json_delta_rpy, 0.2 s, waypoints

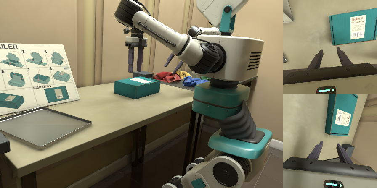R 427 -140 159, 50 4 -86, 86 7 50, 60. L 451 159 167, 0 0 -100, 8 -100 0, 60. Base. Camera -286 968 334, 62 -74 -26, -75 -66 8

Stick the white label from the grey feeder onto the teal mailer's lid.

{"done": true}
